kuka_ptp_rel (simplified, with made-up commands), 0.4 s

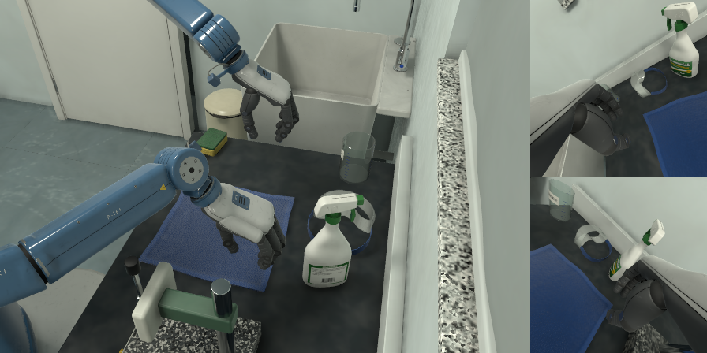R joints -23 39 3 119 9 -69 53, 501 -497 939, -1 2 -100, 84 -54 -2, 43, tips 21 34 177, 29 98 178, 6 98 178, -18 98 173, -39 102 155. L joints 66 3 -94 81 37 -58 57, 694 -250 1020, -3 2 -100, -83 55 3, 44, tips 21 -33 177, 29 -98 178, 5 -98 178, -17 -98 173, -39 -103 155. Torso joints 652. Camera 184 -1111 1775, 37 64 -67, 86 -51 0

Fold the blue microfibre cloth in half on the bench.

R: PTP_REL {A1 2.73, A2 -4.23, A3 -1.99, A4 -4.99, A5 -5.61, A6 -0.80, A7 4.49}
R: GRIP(39.6)
R: SET_thumb({thumb_x 0.0, thumb_y 0.3, thumb_z -0.1})
R: SET_middle({middle_x 0.0, middle_y -0.5, middle_z 0.0})
R: SET_little({little_x -0.1, little_y -1.2, little_z 0.1})
L: PTP_REL {A1 -3.79, A2 -5.63, A3 -0.28, A4 -12.69, A5 2.77, A6 9.30, A7 -11.94}
L: GRIP(39.4)
L: SET_thumb({thumb_x -0.4, thumb_y -1.0, thumb_z -0.1})
L: SET_middle({middle_x -0.1, middle_y 1.0, middle_z 0.0})
L: SET_little({little_x 0.0, little_y -0.1, little_z 0.1})
